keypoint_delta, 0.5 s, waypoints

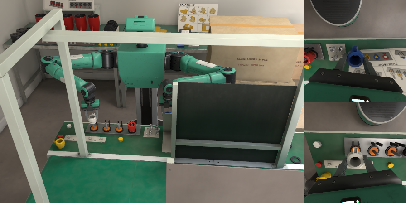R -406 1182 1566, -1 100 0, 99 1 10, 52. L 81 1160 1558, 1 100 0, 96 -1 -28, 52. Base. Camera 1293, -1 56 83, 100 2 0

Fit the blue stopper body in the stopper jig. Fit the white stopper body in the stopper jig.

R500538500510500501490500499 L500500500491500503510500497 B501500500
